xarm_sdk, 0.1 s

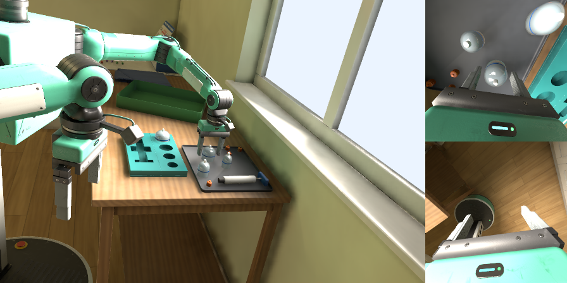R 421 -396 242, 0 0 -100, 0 -100 0, 110. L 607 301 37, 0 0 -100, -90 -44 0, 66. Base. Camera 652 -928 633, -3 91 -41, 98 11 18
right.set_servo_cartesian([421.4, -396.1, 241.8, -179.9, 0.1, 0.0])
right.set_gripper_position(850)
left.set_servo_cartesian([607.3, 301.0, 36.7, 179.9, 0.3, -63.7])
left.set_gripper_position(508)
base.move(0.0, 0.0, 0.0)

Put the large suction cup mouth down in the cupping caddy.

right.set_servo_cartesian([421.5, -396.1, 241.6, -179.9, 0.1, 0.0])
left.set_servo_cartesian([607.3, 300.9, 35.8, 179.9, 0.3, -63.7])
left.set_gripper_position(353)
